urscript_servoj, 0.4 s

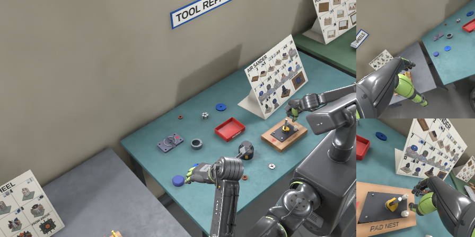R joints 94 85 -114 128 -143 69 -90, 401 -401 947, 3 -1 -100, 84 -54 3, 26, tips 15 26 124, 23 68 126, 7 67 125, -10 41 66, -21 39 60. L joints 103 88 -46 130 102 -105 44, 291 341 1248, 0 0 -100, -100 0 0, 96, tips 15 12 123, 21 -106 124, 4 -106 125, -13 -107 122, -28 -104 102. Torso joints 472. Base. Camera -218 854 2266, 55 -46 -69, -71 -70 -10
servoj([1.6427, 1.4918, -1.9949, 2.2266, -2.4963, 1.2071, -1.5671]) # right
rq_move(185) # right
set_thumb([0.015, 0.026, 0.124]) # right
set_index([0.023, 0.068, 0.126]) # right
set_middle([0.007, 0.067, 0.125]) # right
set_ring([-0.010, 0.041, 0.066]) # right
set_little([-0.021, 0.039, 0.060]) # right
servoj([1.7935, 1.5406, -0.8082, 2.2772, 1.7887, -1.8360, 0.7613]) # left
rq_move(0) # left
set_thumb([0.015, 0.012, 0.123]) # left
set_index([0.021, -0.106, 0.124]) # left
set_middle([0.004, -0.106, 0.125]) # left
set_ring([-0.013, -0.107, 0.122]) # left
set_little([-0.028, -0.104, 0.102]) # left
set_torso([0.472])
set_base([0.000, 0.000, 0.0000])

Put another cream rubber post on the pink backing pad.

servoj([1.6122, 1.6257, -1.9666, 2.3369, -2.4705, 1.4943, -1.2584]) # right
set_ring([-0.010, 0.041, 0.065]) # right
